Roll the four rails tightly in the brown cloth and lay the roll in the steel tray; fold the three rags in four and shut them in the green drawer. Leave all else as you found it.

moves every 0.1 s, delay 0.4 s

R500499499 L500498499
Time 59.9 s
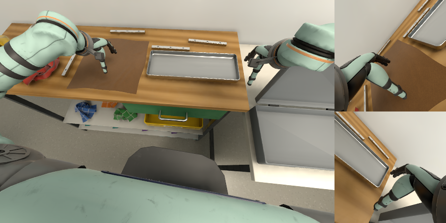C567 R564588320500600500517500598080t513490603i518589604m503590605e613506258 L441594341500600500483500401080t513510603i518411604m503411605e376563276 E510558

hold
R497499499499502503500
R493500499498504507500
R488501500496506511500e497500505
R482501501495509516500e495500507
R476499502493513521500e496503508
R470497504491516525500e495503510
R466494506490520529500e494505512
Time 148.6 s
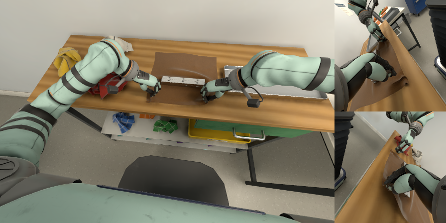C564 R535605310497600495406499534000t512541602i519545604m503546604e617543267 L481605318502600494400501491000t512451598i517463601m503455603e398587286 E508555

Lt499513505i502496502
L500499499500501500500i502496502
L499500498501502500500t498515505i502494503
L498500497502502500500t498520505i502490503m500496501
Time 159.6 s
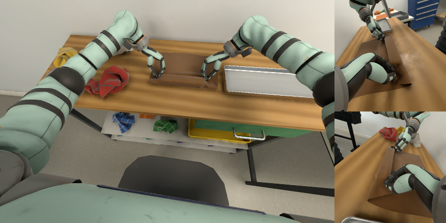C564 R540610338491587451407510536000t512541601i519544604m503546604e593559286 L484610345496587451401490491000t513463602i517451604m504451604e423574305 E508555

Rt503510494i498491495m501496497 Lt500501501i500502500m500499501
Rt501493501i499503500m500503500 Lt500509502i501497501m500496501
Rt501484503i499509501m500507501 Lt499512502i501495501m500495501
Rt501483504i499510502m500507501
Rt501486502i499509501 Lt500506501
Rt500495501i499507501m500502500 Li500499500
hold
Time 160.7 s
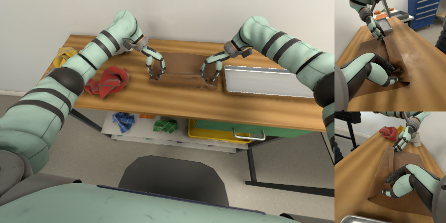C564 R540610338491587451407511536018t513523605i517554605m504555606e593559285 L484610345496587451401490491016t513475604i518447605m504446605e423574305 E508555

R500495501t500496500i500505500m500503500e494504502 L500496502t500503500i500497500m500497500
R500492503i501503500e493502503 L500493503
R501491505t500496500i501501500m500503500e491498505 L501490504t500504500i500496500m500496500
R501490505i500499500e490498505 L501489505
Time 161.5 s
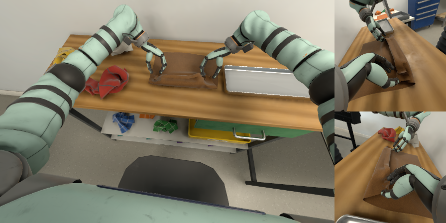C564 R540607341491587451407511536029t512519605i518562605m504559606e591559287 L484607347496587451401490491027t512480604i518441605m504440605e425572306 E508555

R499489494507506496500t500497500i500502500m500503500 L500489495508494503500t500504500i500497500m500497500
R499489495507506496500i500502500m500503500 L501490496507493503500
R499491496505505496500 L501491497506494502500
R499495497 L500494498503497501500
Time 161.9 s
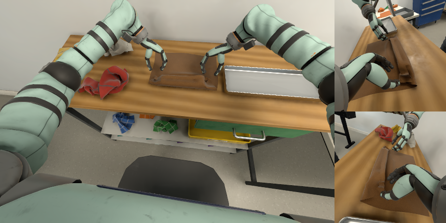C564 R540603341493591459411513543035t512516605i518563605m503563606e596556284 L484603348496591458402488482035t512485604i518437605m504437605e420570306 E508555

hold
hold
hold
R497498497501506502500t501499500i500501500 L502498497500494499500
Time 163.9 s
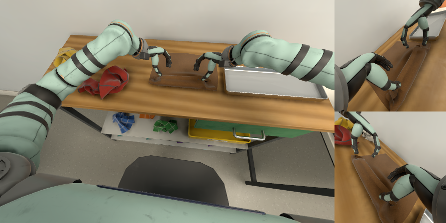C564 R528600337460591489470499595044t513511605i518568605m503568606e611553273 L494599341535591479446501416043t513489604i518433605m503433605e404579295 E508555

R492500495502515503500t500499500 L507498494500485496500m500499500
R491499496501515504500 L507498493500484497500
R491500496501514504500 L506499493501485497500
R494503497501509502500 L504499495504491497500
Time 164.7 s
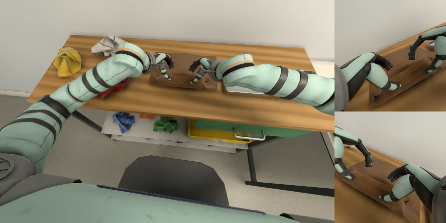C564 R521601335451586511511494599047t513510605i518569605m503569606e607564274 L500598337550587499486506401045t513490604i517432605m503431605e408587292 E508555

R498507499 L502499496508500499500
R499505498 L501500496507500499500
R500503499 L501499496507500499500
R500503499 L501499496507500499500
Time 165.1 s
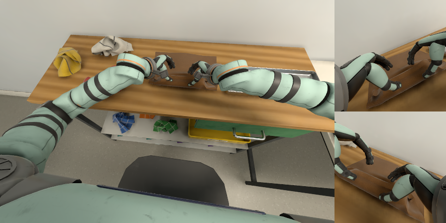C564 R520605335451586511513494599047t513510605i518569605m503569606e606567274 L501598336552585510488519403045t513490604i517432605m503431605e408592288 E508555

R500504499 L500499496507500499500
R500504499 L500500496507500499500
R500504498 L501500496506500499500
R499503498 L501499497506500499500
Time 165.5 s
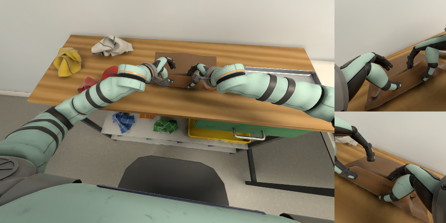C564 R519607335451586511513494599047t513510605i518569605m503569606e605568274 L501599335553583518488528405045t513490604i517432605m503431605e408594285 E508555

R499503499 L500500497506500500500
L500499497504500500500
hold
hold
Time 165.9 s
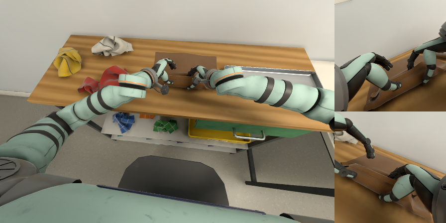C564 R519610334451586511513494599047t513510605i518569605m503569606e605570273 L501599334554580526488538408045t513490604i517432605m503431605e407597282 E508555

hold
Rt500501500i500499500m500499500
Rt501508499i500495500m500497499
Rt500504500i500496500m500496500
Rt500505499i500496499m500497499
Rt499500500i500499500m500499500
Rm500499500
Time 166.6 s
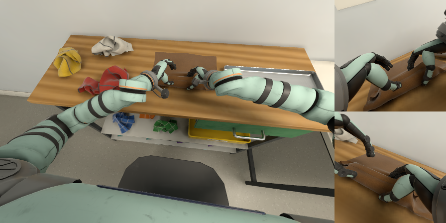C564 R519611334451586511513494599047t513510605i518569605m503569606e605570273 L501599334554579530488542410045t513490604i517432605m503431605e407599280 E508555

Rt500499500
R500498498t500505500i500497500m500498500
Rt500501500i500499500m500499500
Rt500504500i500497500m500498500
Rt501511498i500492499m500495499
Rt500502500i500497500m500496500
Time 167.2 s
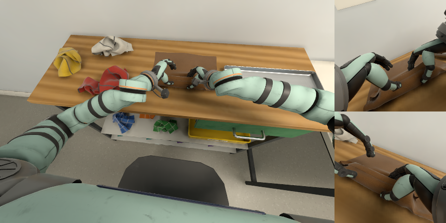C564 R519611334451586511513494599038t512515604i518565605m503565605e605570273 L501599334554579530488542410045t513490604i517432605m503431605e407599280 E508555

Rt500505499i500497499m500498499
Rt501513497i500491498m500496499
Rt502518495i499488497m500495498
R500498499t502519495i499487497m500494499
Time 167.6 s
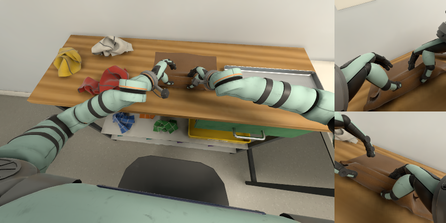C564 R519611334451586511513494599030t513519604i518561605m503562605e605570273 L501599334554579530488542410045t513490604i517432605m503431605e407599280 E508555

Rt502521493i499486496m500493498
Rt502522493i500485496
hold
hold
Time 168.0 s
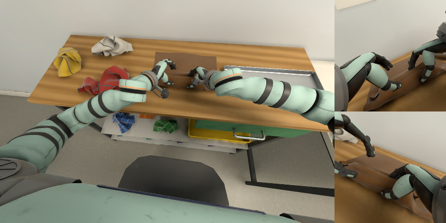C564 R519611334451586511513494599027t513520604i517560605m503560604e605570273 L501599334554579530488542410045t513490604i517432605m503431605e407599280 E508555

Rt502522493i499485496m500493498
Rt502523493
hold
Ri500484496m501492498
hold
hold
Rm500492498
hold
hold
Rt502524492
hold
hold
hold
hold
hold
Ri499484495
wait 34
R500498500496500501500
R500497500492500501500
R500497500491500501500
R500497500491500501500
R500496500491500501500i499484496m500492498
R500496500491500501500
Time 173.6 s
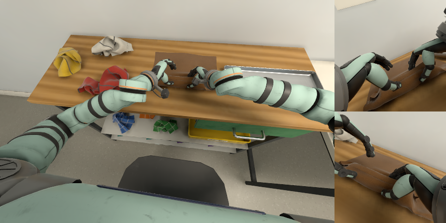C564 R519610334450586508513499599026t512520604i518559605m503560605e605568274 L501599334554579530488542410045t513490604i517432605m503431605e407599280 E508555

R500496500491500501500
R500496500490500501500t504525492m501491497
R500497500490500501500i499483495
R500497500490500501500
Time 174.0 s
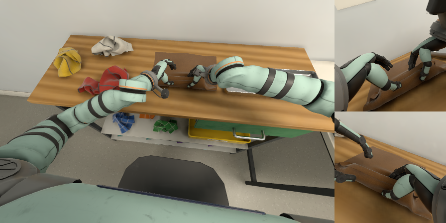C564 R519610334449586497513511599026t511520604i518559605m503559605e604565276 L501599334554579530488542410045t513490604i517432605m503431605e407599280 E508555

R500497500490500501500
R500497500490500502500
R500497500490500502500
R500496500491500501500
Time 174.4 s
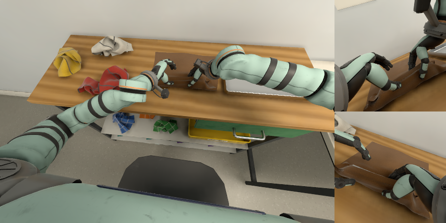C564 R519609334447584485513525596026t511520604i518559605m504559605e603562278 L501599334554579530488542410045t513490604i517432605m503431605e407599280 E508555

R500496499494500500500
R500497499
hold
hold
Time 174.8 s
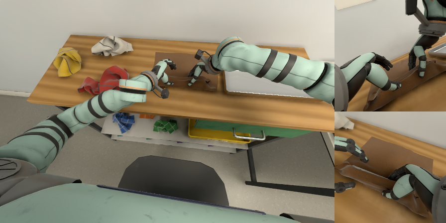C564 R519609334445578471512542590026t510520604i517559605m504559605e600559281 L501599334554579530488542410045t513490604i517432605m503431605e407599280 E508555

hold
hold
hold
hold
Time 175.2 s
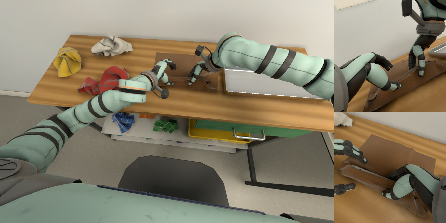C564 R519609334445577468512545589026t510520604i517559605m504559605e600558281 L501599334554579530488542410045t513490604i517432605m503431605e407599280 E508555

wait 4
L498498501494500502500
L497498503488500504500m500501500
L496497504486500505500
L495497504485499505500
L495496504485499505500
L496497503485499505500t500499500i500501500
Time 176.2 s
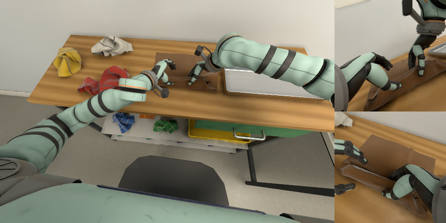C564 R519609334445577468512545589026t510520604i517559605m504559605e600558282 L501599334552582525488536407045t513490604i517432605m503431605e408596283 E508555

L496497503485499505500
L496497504485500505500
L496499504486500503500
L497501503486500502500t500499500
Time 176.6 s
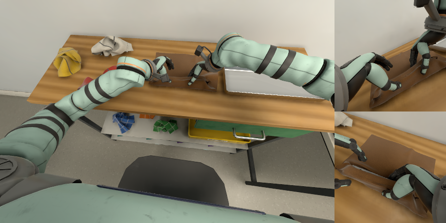C564 R519609334445577468512545589026t510520604i517559605m504559605e600558281 L499599336546589506487513402045t513490604i517432605m503432605e410590290 E508555

L498502503486500502500m500501500
L498503503486500502500m500500501
L497503503486500502500i500501500m500501500
L497503503486500502500
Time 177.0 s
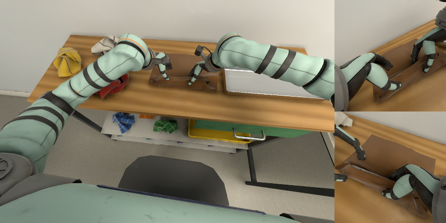C564 R519609334445577468512545589026t510520604i517559605m504559605e600558281 L497599337541590488487493401044t513489604i517432605m503432605e411585294 E508555

L497503503487500502500
L497503502488500502500
L499503500492500501500
L500504497
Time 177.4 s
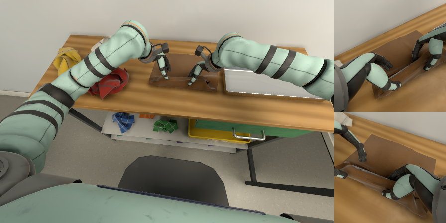C564 R519609334445577468512545589026t510520604i517559605m504559605e600558281 L496601339538586466488468406043t513488604i517433605m503433605e413579299 E508555

L499505495
L499505495
L499505496
L500505496
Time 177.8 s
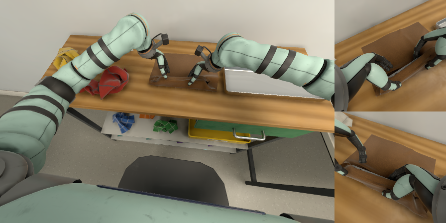C564 R519609334445577468512545589026t510520604i517559605m504559605e600558281 L495603339536581454489455412042t513488604i517433605m503433605e415578301 E508555

L500505496
L499504496
L499502497
hold
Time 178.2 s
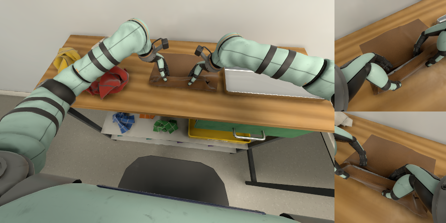C564 R519609334445577468512545589026t510520604i517559605m504559605e600558281 L495606338536581454489455412042t513488604i517433605m503433605e414580299 E508555

hold
hold
Lt500497500i500502500m500503500
L500499498t500495500i500503500m500502500
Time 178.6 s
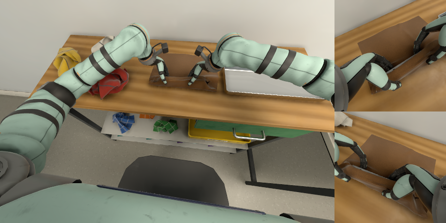C564 R519609334445577468512545589026t510520604i517559605m504559605e600558281 L495608337536581454489455412042t513488604i517433605m503433605e414581298 E508555

L500500498t500498500i500502500
L500500498t500496500i500505500m500505500
Lt500496500i500505500
L500500497i500505500m500499500
Lt500496500i500505500
Lt500496500i500505500
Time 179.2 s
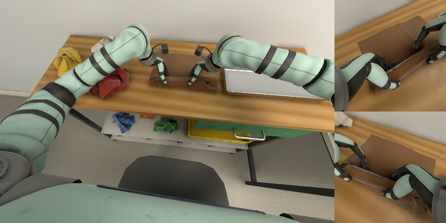C564 R519609334445577468512545589026t510520604i517559605m504559605e600558281 L495609337536581454489455412037t513485604i517436605m504436605e414581298 E508555

Lt500496500i500499500
Lt500495500
hold
Ri500483495 Lt500494500
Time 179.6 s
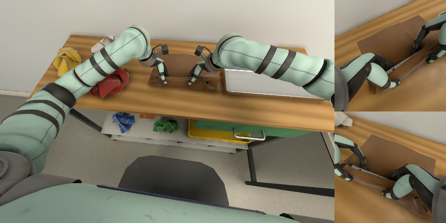C564 R519609334445577468512545589026t510520604i517559605m504559605e600558281 L495609336536581454489455412031t513482604i517441605m504437605e414581298 E508555

hold
Lt500496499i500502500m500500501
Lt501488497i500508499m500503500
Lt501479493i500514496m500506499
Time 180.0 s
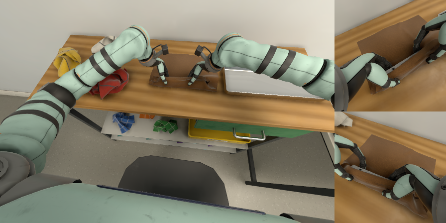C564 R519609334445577468512545589026t510520604i517559605m504559605e600559281 L495609336536581454489455412030t513481605i517439605m504437604e414581298 E508555

Rt504525492 Lt502476491i500517495m500507498
hold
Lt502477492
R500497498
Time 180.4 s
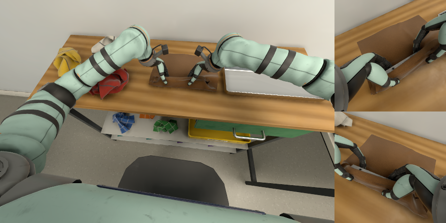C564 R519609334445577468512545589026t511521604i518559605m504559605e600558281 L495609336536581454489455412028t513479605i518439606m504438605e414581298 E508555

hold
hold
hold
hold
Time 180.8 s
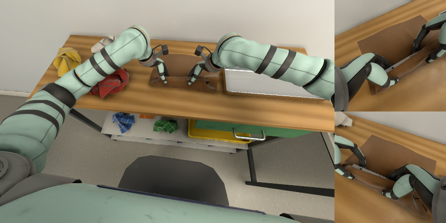C564 R519609334445577468512545588025t511521604i518559606m504559605e600558281 L495609336536581454489455412024t513476604i518439605m504440604e414581298 E508555

hold
hold
L500497498
hold
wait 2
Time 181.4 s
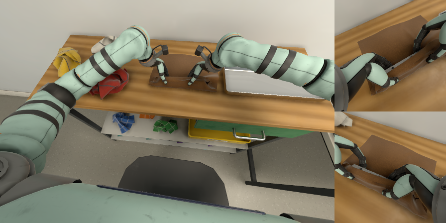C564 R519609334445577468512545588025t511522604i518559606m504559605e600558281 L495609336536581454489455412024t513476604i518439605m504440604e414581298 E508555

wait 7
R500497499495499501500 L500497500495500500500
R500497500491499501500 L500497500491500501500
R500497501489500501500 L500497501489500501500
R500497500489500501500 L501497501489500501500
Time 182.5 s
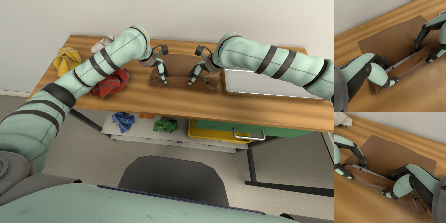C564 R519609334445577468512545588025t511522604i518559606m504559605e600558281 L495609336536581454489455412024t513476604i518439605m504440604e413581298 E508555

R500497499489500502500 L501497501489501501500
R500497499489500502500 L500497500489501502500m500505499
R500498500489500501500 L500498500489500502500
R500498500489499501500 L500499500489500501500
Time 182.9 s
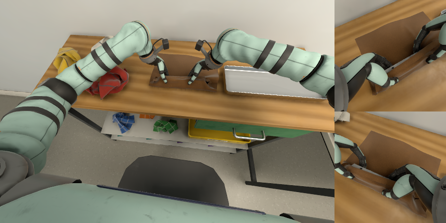C564 R519608334444570456510559580025t511522604i518559606m504559605e597557283 L495608336535573442490441420024t512476604i518439605m504440604e416578301 E508555

R500499500488500502500m500491497 L500499500489500501500t503478492i499517495
R500499499488500502500 L500499500489500501500
R500500498488500501500 L500500500488500501500
R499500499489500501500 L500500500489500501500
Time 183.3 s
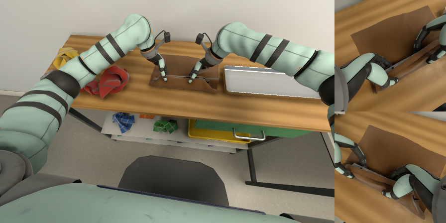C564 R519608335442562447509570571025t511522604i518559606m504559605e594557285 L495608337533565431491430430024t512476604i518439605m504441604e419575304 E508555

R499500498493499501500 L500500499494500501500
R499500497
L500500497499500500500
hold
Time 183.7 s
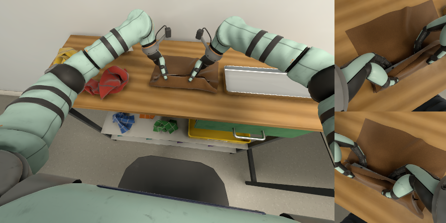C564 R519607335441551437508581558024t511522605i518559606m504558605e589557288 L495607338533552421493418443023t512476604i518439605m504442604e424572306 E508555

hold
R499499497 L500499498
R499497497 L500497498
R500496497 L500496497
R500495497 L500495497
R499495495 L499496496
R499496494 L499497494
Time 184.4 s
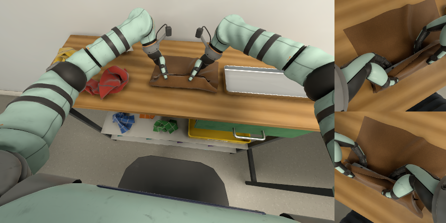C564 R519607335441548435507583555024t511522604i518559606m504558605e587557289 L495607338532550420493416445023t512476604i518439605m504442605e426571307 E508555

R499498493m500491497 L499498493t503478492i499518495m500505498
R499498493 L499498493
R500497493 L499498494
R500497493 L500498494
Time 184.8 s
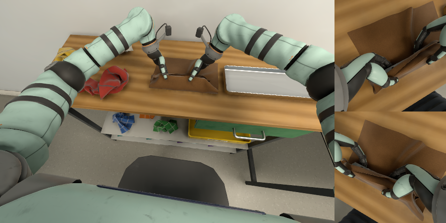C564 R519606334441548435507584555024t511522604i518560606m504559606e588557288 L495606336532550419493416446023t512476604i518439605m504441605e425570307 E508555

hold
hold
R500498498500500500500
hold
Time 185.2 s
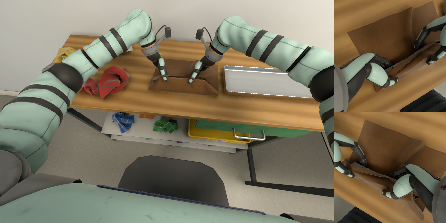C564 R519606331441548435507584555024t511522604i518560606m503559606e589557288 L495606334532550419493416446023t512476604i518439605m503441605e423571306 E508555

hold
hold
hold
hold
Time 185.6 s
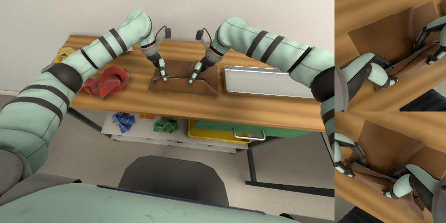C564 R519606331441548435507583555024t511522604i518560606m503558606e590557287 L495606334532549419493416446023t512476604i518439605m503441604e423571306 E508555

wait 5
L499497498t502481494i499516496m500504499
L499496498t502486496i499513497m500502499
L500496498t502481494i499516496m500504499
R500497499 L500496497i500517496
L499495497t502486496i500513497m500502499
Lt501498499i500506499m501500500
